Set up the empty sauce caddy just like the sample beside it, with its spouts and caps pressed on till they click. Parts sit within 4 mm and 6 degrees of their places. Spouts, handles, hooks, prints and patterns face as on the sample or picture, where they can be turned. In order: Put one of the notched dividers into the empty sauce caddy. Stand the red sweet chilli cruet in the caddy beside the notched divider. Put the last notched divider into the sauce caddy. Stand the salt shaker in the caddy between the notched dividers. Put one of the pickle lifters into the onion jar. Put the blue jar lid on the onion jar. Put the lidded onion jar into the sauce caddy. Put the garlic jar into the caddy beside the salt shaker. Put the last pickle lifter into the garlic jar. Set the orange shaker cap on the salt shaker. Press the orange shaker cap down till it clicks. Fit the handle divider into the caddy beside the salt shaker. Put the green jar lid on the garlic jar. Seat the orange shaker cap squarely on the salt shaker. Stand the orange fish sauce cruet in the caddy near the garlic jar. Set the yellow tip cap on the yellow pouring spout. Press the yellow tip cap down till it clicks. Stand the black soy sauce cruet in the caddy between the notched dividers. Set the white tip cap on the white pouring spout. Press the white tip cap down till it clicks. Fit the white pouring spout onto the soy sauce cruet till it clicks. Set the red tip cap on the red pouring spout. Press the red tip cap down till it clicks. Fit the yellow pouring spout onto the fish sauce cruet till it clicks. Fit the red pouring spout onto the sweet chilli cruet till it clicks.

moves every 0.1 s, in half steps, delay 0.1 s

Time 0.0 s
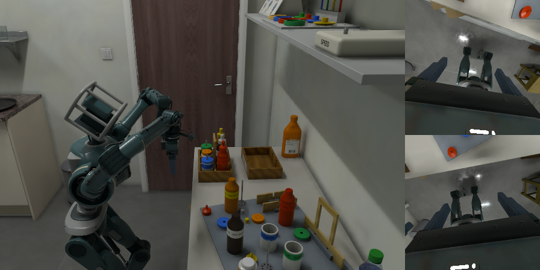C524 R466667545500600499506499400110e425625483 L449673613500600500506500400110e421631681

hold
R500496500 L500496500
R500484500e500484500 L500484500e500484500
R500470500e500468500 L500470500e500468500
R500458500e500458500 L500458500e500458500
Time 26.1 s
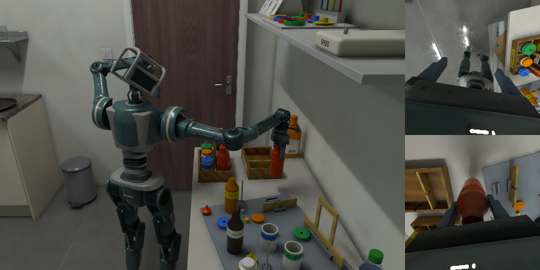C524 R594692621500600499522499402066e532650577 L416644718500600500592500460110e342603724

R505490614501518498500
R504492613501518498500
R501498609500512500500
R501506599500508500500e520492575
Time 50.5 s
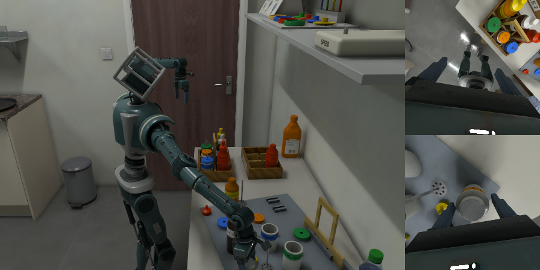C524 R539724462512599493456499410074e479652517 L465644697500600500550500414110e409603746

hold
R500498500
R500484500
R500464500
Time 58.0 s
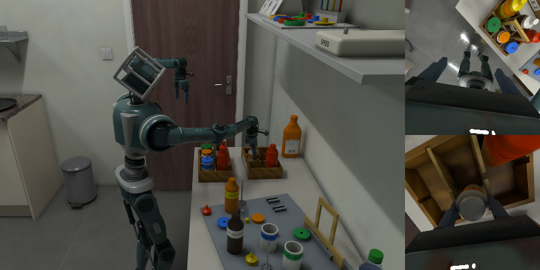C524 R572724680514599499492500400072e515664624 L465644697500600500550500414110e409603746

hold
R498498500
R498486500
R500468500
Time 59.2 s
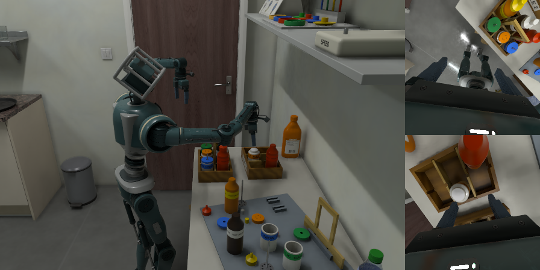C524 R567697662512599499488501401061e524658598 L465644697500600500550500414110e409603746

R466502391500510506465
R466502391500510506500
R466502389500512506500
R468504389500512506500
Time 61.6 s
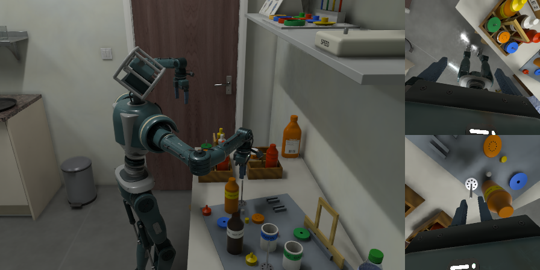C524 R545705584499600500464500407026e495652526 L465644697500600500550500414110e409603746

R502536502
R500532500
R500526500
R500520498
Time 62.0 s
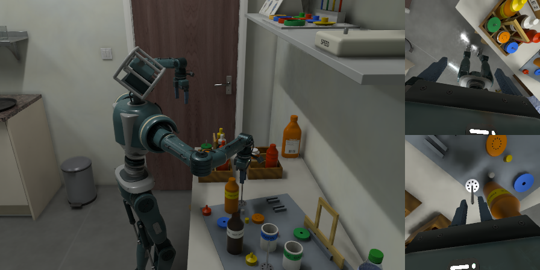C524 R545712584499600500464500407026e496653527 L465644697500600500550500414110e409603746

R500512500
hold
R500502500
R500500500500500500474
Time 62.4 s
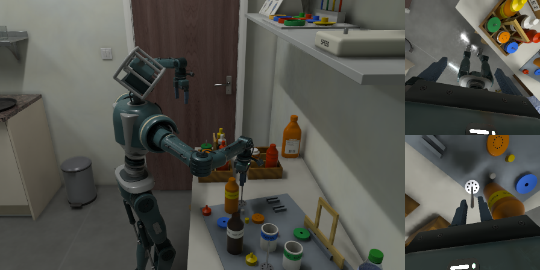C524 R545714584499600500464500407026e496653527 L465644697500600500550500414110e409603746

R500500500
hold
hold
hold
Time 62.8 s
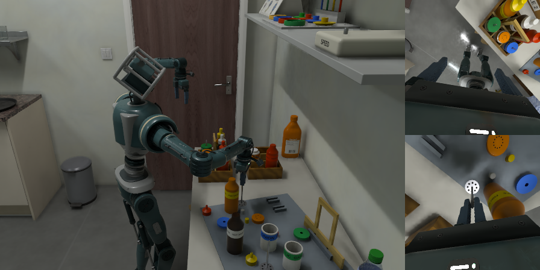C524 R545714584499600500464500407006e496653527 L465644697500600500550500414110e409603746

hold
R500498500
R500484500
R500466500
R498438500
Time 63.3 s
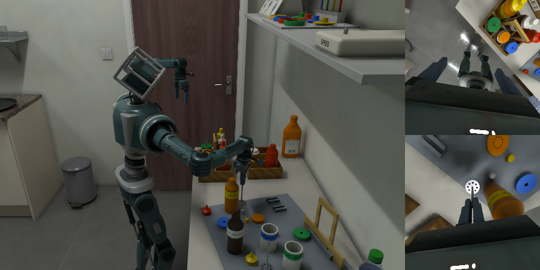C524 R545713584499600500464500407005e496653527 L465644697500600500550500414110e409603746

R498412500
R498396500
R500392500
R500394500
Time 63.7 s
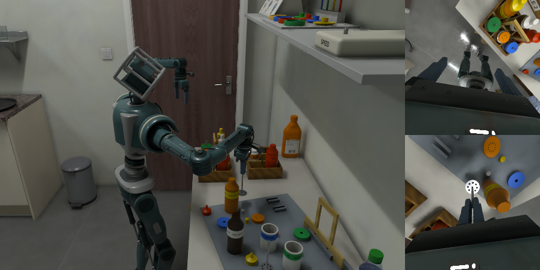C524 R545692584499600500464500407005e497652528 L465644697500600500550500414110e409603746

R500400496
R504424480502500500500e510486506
R509450462e492476492 Le500498500
R515474438e478480482
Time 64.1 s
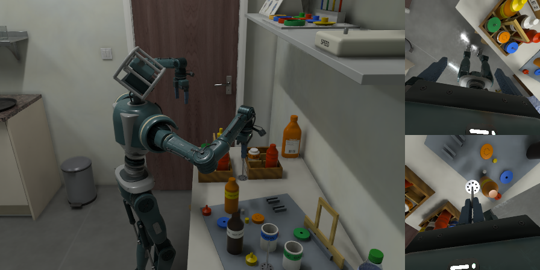C524 R545675582499600500464500407005e500651530 L465644698500600500550500414110e409602746

R522492414e468490475
R528506397e463492471
R528514393
R528518393
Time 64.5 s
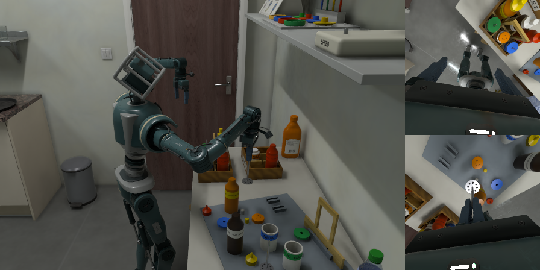C524 R550672565499600501464501407005e493647525 L465644697500600500550500414110e409603746

R528520395
R528522395
R528522395
R528520393
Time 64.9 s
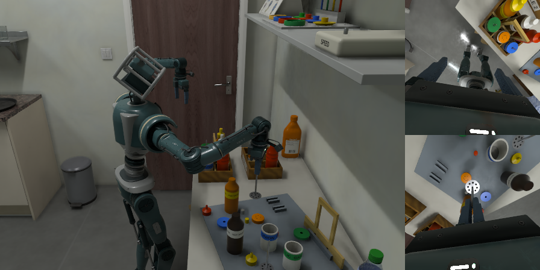C524 R557677540499600501464500407005e488646521 L465644697500600500550500414110e409602746

R528520393
R528524399
R528530405
R523534428
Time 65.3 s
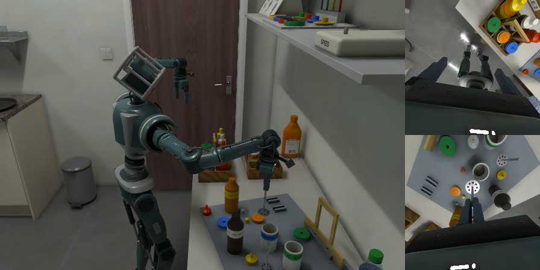C524 R562681520499600501464500407005e490647522 L465644697500600500550500414110e409602746

R513532460
R506524484
hold
hold
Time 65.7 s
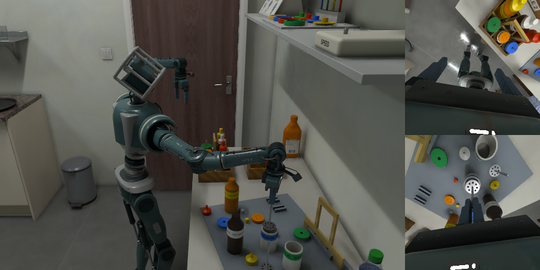C524 R565688509499600500464500407005e493648525 L465644697500600500550500414110e409602746

hold
hold
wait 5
R502498502
hold
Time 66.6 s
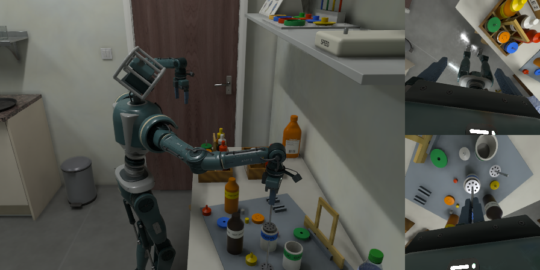C524 R565688509500600500464500407005e493648525 L465644697500600500550500414110e409602746

hold
hold
R502508500
R504518502
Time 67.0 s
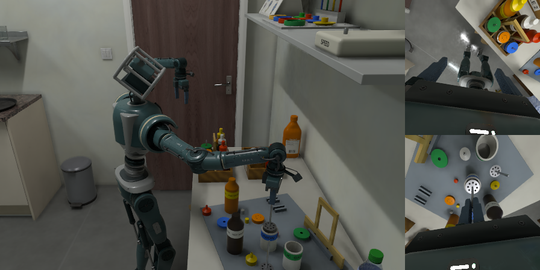C524 R566688509500600500464500407005e494648525 L465644697500600500550500414110e409602746

R504532502500500498500
R502544500
R500552500
R500556500
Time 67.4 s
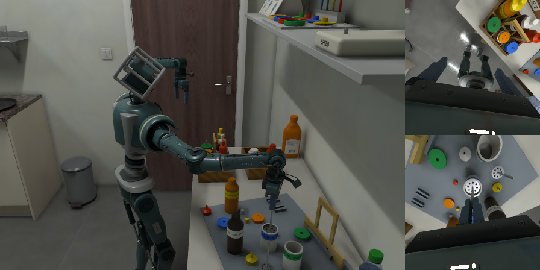C524 R566697509500600500464500407005e492649524 L465644697500600500550500414110e409602746

R502558500
R502556500
R500546500
R500534500
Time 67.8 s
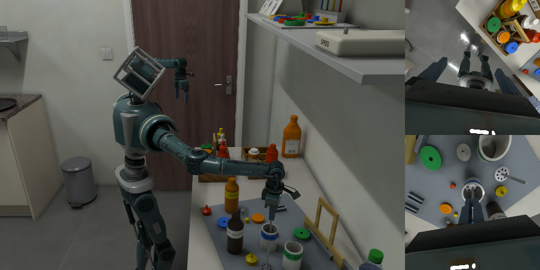C524 R566709509500600500464500407005e492649524 L465644697500600500550500414110e409602746

R500522500
R500512500
hold
hold
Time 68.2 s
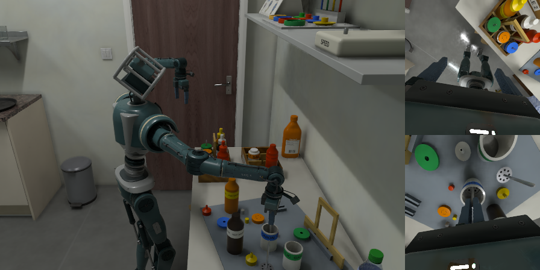C524 R566712509500600500464500407005e492650524 L465644697500600500550500414110e409602746

R500500500
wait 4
R500502500
hold
hold
R500502500500500500514
hold
hold
hold
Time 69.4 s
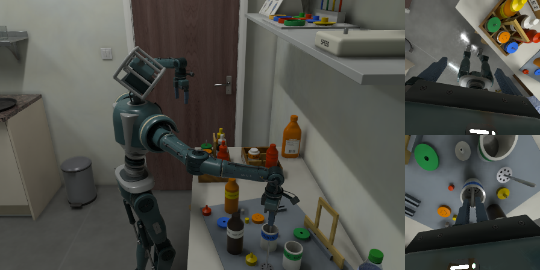C524 R566713509500600500464500407019e492650524 L465644697500600500550500414110e409602746

R500492500
R500480500
R496464504
R488448508
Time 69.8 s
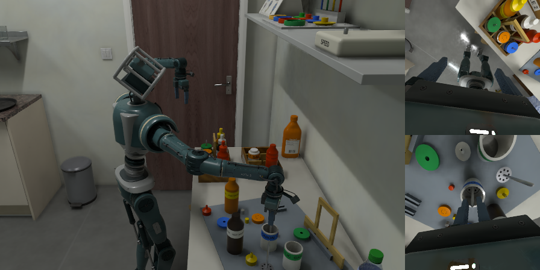C524 R566710509500600500464500407019e491649523 L465644697500600500550500414110e409602746

R472448521
R449462539
R431484553500500502540
R421504561500500502540
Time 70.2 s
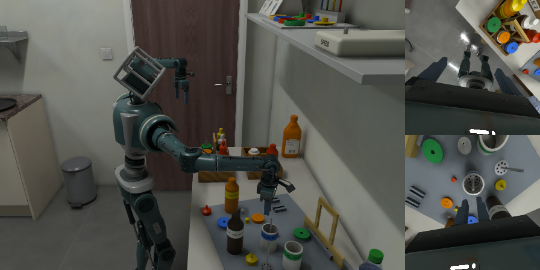C524 R558701515501600500464500407021e480641517 L465644697500600500550500414110e409602746

R417516564500500500540e430462477
R417520564502500500540e434468483
R417520566502500500540e438476487
R417522564502500502532e448476493
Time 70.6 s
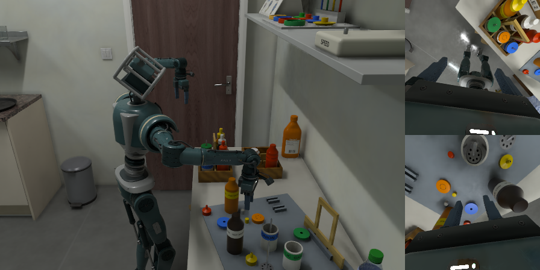C524 R541703529501600500464500407057e465634514 L465644697499600500550500414110e409603746

R421530561e456478497
R427544557e468484499
R445558545
R468572525
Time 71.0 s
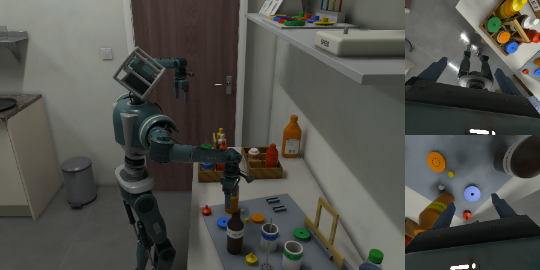C524 R526709540500600500464500407085e458631513 L465644697500600500550500414110e409603746

R486582510
R498588504500500500500
R502576500
R502552500
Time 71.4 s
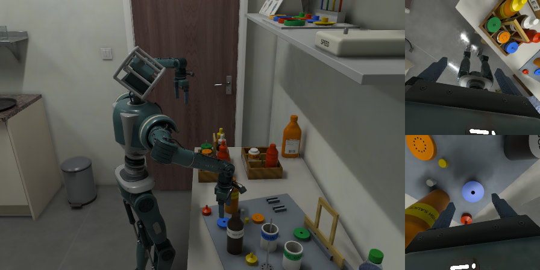C524 R521726544500600500464500407085e463632513 L465644697500600500550500414110e409602746

R500526500
R500510500
hold
hold
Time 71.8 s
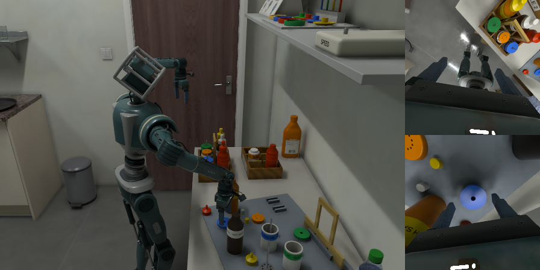C524 R521734544500600500464500407085e467634514 L465644697500600500550500414110e409602746

hold
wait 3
R498512498
R496522498500500502500
R498528498
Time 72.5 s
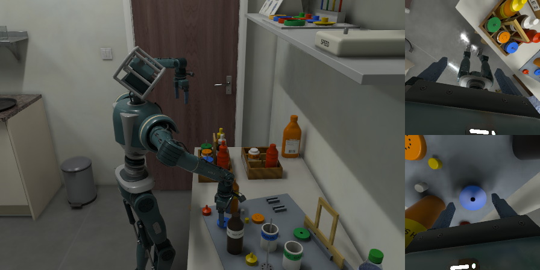C524 R521735543500600500464500407085e467634514 L465644697500600500550500414110e409602746

R500526500
R500520500
R500512500
hold
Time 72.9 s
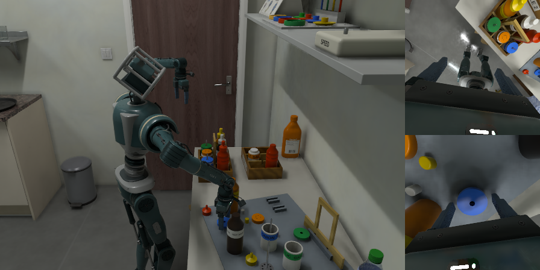C524 R521740543499600500464500407085e471636515 L465644697500600500550500414110e409602746

hold
hold
R500500500500500500460
R500500500500500500460
R500500500500500500460
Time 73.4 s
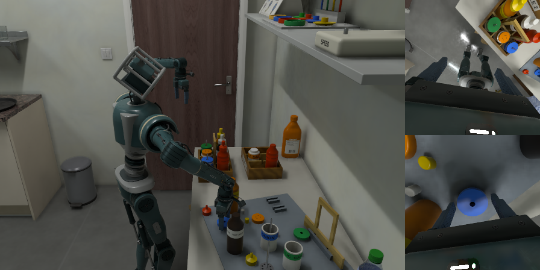C524 R521741543499600500464500407073e471636515 L465644697500600500550500414110e409602746

R500500500500500500460
R500500500500500500460
R500500500500500500490
R500494500500500500490
R500480500500500500490
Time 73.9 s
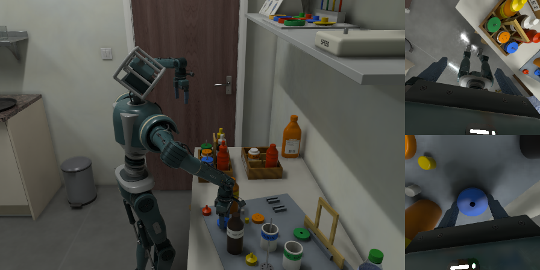C524 R521741543499600500464500407064e470636515 L465644697500600500550500414110e409602746

R504458498e476492494
R508432494e464488493
R516416488
R528412477
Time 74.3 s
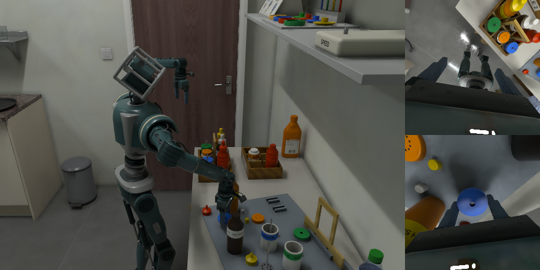C524 R522732543499600500464500407064e466634514 L465644697500600500550500414110e409602746

R543416465
R555426457
R565436451
R571446447500500498500
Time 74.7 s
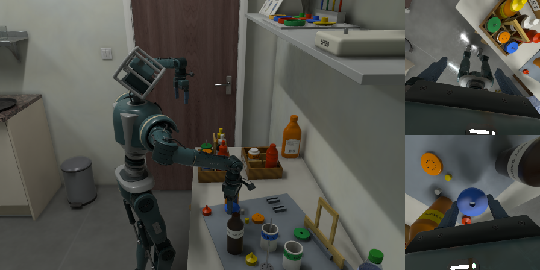C524 R532712535499600500464500407064e465634513 L465644697500600500550500414110e409602746

R573454445
R577460441
R579462439
R579466439
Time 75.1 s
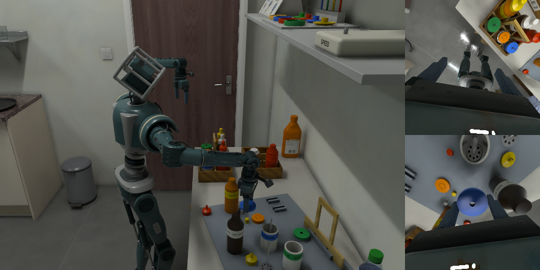C524 R549702522500600501464501407064e476639516 L465644697500600500550500414110e409602746

R575478443
R567496449
R549512463
R526522480
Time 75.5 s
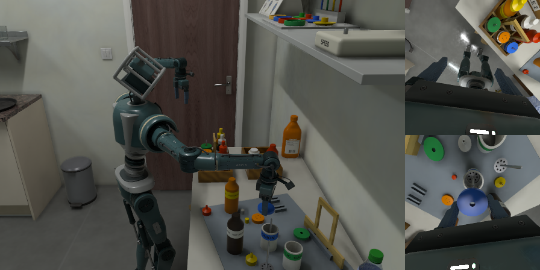C524 R564699511499600501464501407064e490648523 L465644697500600500550500414110e409602746

R510520490498500498500
R502512496
hold
hold
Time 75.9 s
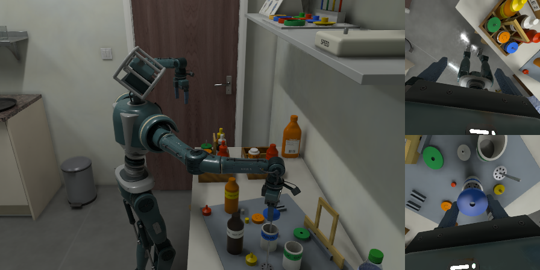C524 R566703509500600500464500407064e491649524 L465644697500600500550500414110e409602746

hold
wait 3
R500506500
R500514500498500502500
R500528500
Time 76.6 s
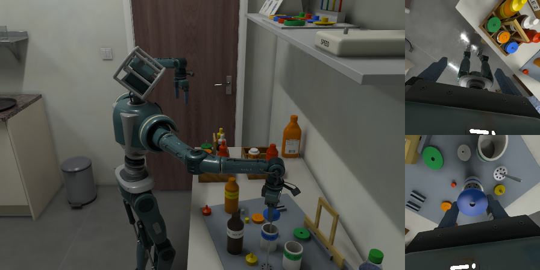C524 R566704509500600500464500407064e492649524 L465644697500600500550500414110e409602746

R500540500
R500550500
R500552500
R502544500
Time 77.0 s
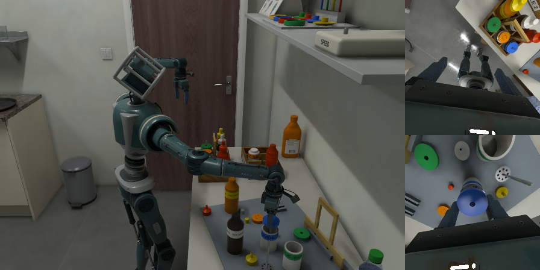C524 R566714509499600499464499407064e492650524 L465644697500600500550500414110e409602746

R502532500
R500522500
R500512500
hold
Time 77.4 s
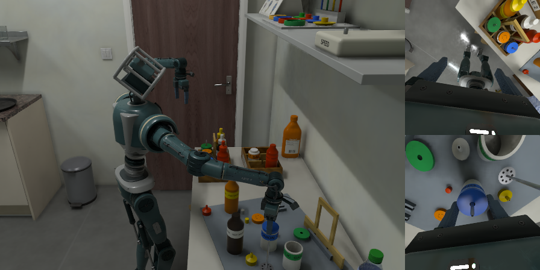C524 R566719509499600499464499407064e493652525 L465644697500600500550500414110e409602746

hold
R500502500500500500515
hold
R500500500
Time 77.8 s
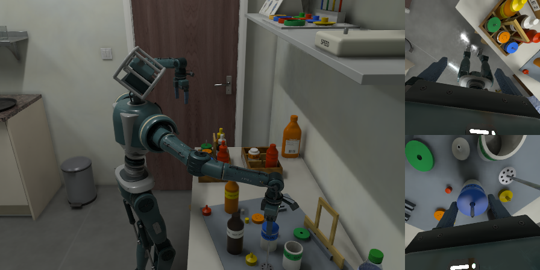C524 R566720509499600500464499407078e493652525 L465644697500600500550500414110e409602746

hold
hold
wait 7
R500500500500500500506
R500504500
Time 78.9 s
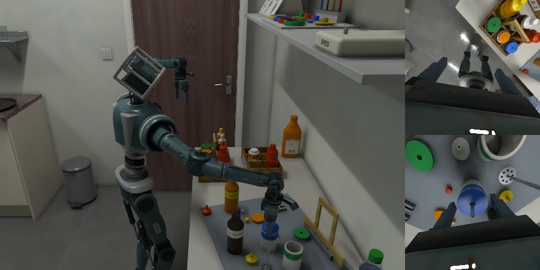C524 R566719509499600500464499407079e493652525 L465644697500600500550500414110e409602746

R500522500
R500538500
R500532500
R502516500
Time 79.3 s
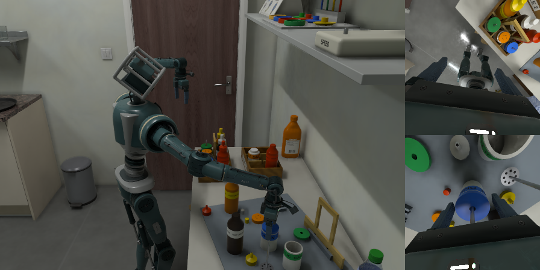C524 R566725509499600500464499407085e494653525 L465644697500600500550500414110e409602746

hold
hold
R500500500500500500478
hold
hold
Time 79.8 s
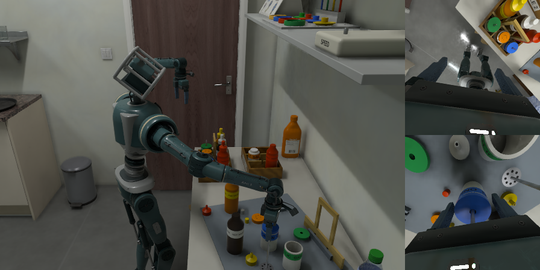C524 R566726509499600500464499407081e494654526 L465644697500600500550500414110e409602746

hold
hold
hold
R500498500500500500496
R500486502
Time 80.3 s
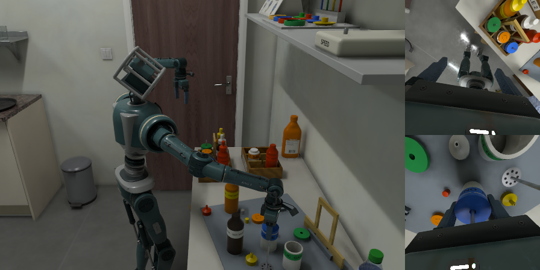C524 R566726509499600500464499407066e494654526 L465644697500600500550500414110e409602746

R500470506
R501450528502498500500
R501438552500496500500
R501446578500490500500
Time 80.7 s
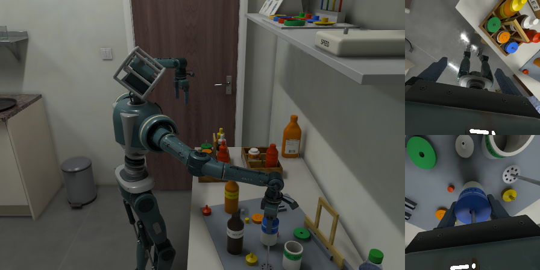C524 R566717515499600500465500406066e492650524 L465644697500600500550500414110e409602746

R504462596500484500500
R506478606500480500500
R506488608500476500500
R506492610502476500500
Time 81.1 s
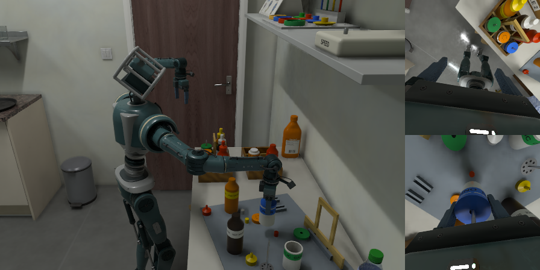C524 R567711537499600499479499402066e493650524 L465644697500600500550500414110e409602746

R506492610502476500500
R506492608500476500500e534518525
R506492608500474500500e537516531
R506492610502474500500e539514535
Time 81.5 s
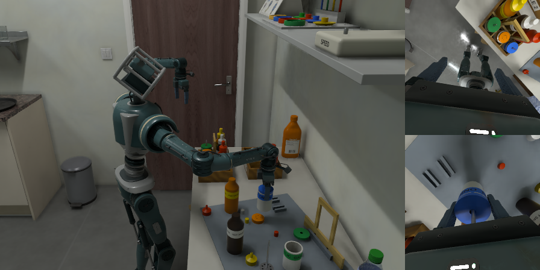C524 R568709558500600499495499400066e497653528 L465644697500600500550500414110e409603746

R506494610500476500500e543518543
R506492610500476500500
R506492608502476500500
R506492608502476500500
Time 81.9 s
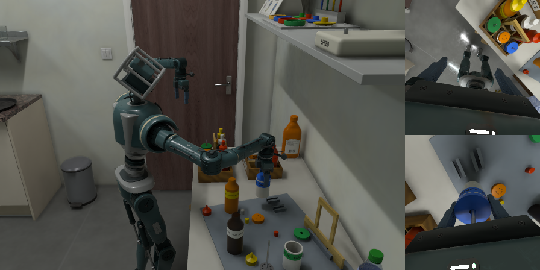C524 R569708581500600500513500401066e506657537 L465644697500600500550500414110e409603746

R506492608500476500500
R506492610500476500500
R506492610500476500500
R508492608502474500500
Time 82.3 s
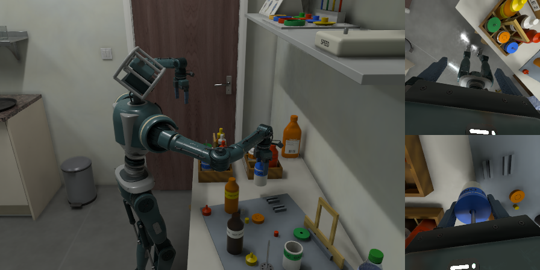C524 R570706605500600500531500405066e515661551 L465644697500600500550500414110e409603745

R506492608502474500500
R506492608500476500500
R506490610500476500500
R506490610500478498500e518486596
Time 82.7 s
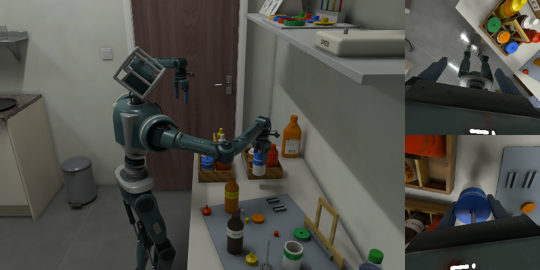C524 R572705629499600500548500412066e522662569 L465644697500600500550500414110e409603745

R506492608502480498500e512482596
R506500602502486500500
R506508592500490500500
R503516562
